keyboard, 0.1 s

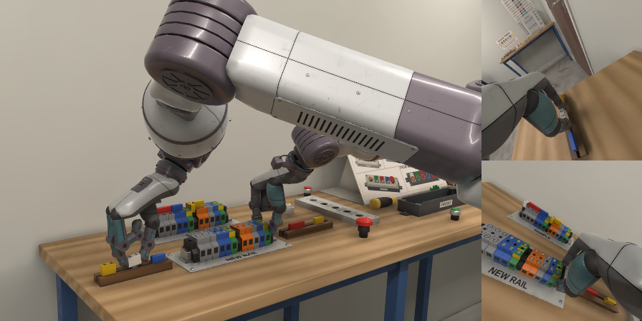R 67 408 1217, -5 100 2, -56 -5 83, 13, tips 19 35 152, 23 82 154, 9 55 79. L -206 406 1011, -2 100 -1, 79 2 62, 12, tips 24 -33 153, 25 -76 155, 9 -56 79. Camera 451, 0 20 98, 100 -2 0

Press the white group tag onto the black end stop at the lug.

R> a1 r7 x12 L> x12
